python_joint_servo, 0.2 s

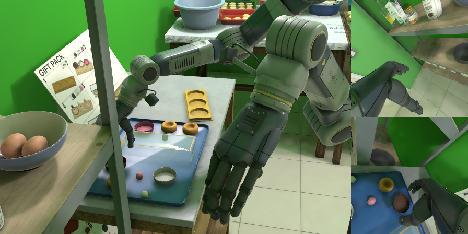R joints 48 48 -64 60 41 -50 1, 628 -337 63, 0 0 -100, 100 4 0, 73, tips 15 3 124, 24 91 125, 6 91 125, -10 40 66, -21 39 60. L joints -25 55 31 89 -35 -97 -1, 592 208 303, 0 0 -100, -94 -34 0, 96, tips 15 12 123, 21 -106 124, 4 -106 125, -13 -107 122, -28 -104 102. Torso joints 699. Base. Camera 881 632 726, -36 -79 -50, -90 43 -4
right.servo_j([0.834, 0.843, -1.109, 1.040, 0.722, -0.876, 0.016])
right.gripper.move(0.073)
right.move_thumb(0.015, 0.003, 0.124)
right.move_index(0.024, 0.091, 0.125)
right.move_middle(0.006, 0.091, 0.125)
right.move_ring(-0.010, 0.040, 0.066)
right.move_little(-0.021, 0.039, 0.060)
left.servo_j([-0.436, 0.958, 0.541, 1.556, -0.617, -1.689, -0.010])
left.gripper.move(0.096)
left.move_thumb(0.015, 0.012, 0.123)
left.move_index(0.021, -0.106, 0.124)
left.move_middle(0.004, -0.106, 0.125)
left.move_ring(-0.013, -0.107, 0.122)
left.move_little(-0.028, -0.104, 0.102)
torso.move(0.699)
base.move(0.000, 0.000, 0.000)

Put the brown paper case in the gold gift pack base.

right.servo_j([0.799, 0.835, -1.102, 0.969, 0.729, -0.822, -0.006])
right.move_ring(-0.010, 0.041, 0.066)
left.servo_j([-0.436, 0.958, 0.541, 1.552, -0.617, -1.687, -0.009])
